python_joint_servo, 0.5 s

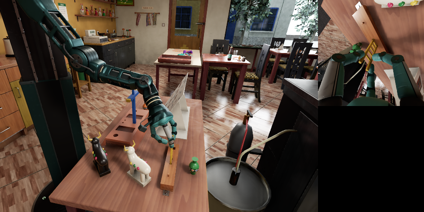R joints -46 32 48 -47 -47 -92, 524 371 132, 23 26 -94, -96 24 -17, 28, tips 0 -27 152, 11 6 147, -23 13 152. Torso joints 834. Base. Camera 980 38 558, -76 48 -44, 52 86 3
arm.servo_j([-0.795, 0.552, 0.844, -0.825, -0.820, -1.609])
arm.gripper.move(0.028)
arm.move_thumb(0.000, -0.027, 0.152)
arm.move_index(0.011, 0.006, 0.147)
arm.move_middle(-0.023, 0.013, 0.152)
torso.move(0.834)
base.move(0.000, 0.000, 0.000)

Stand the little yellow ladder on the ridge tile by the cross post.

arm.servo_j([-0.797, 0.521, 0.993, -0.758, -0.899, -1.726])
arm.gripper.move(0.013)
arm.move_thumb(0.000, -0.016, 0.148)
arm.move_index(0.010, 0.006, 0.147)
arm.move_middle(-0.010, 0.005, 0.147)
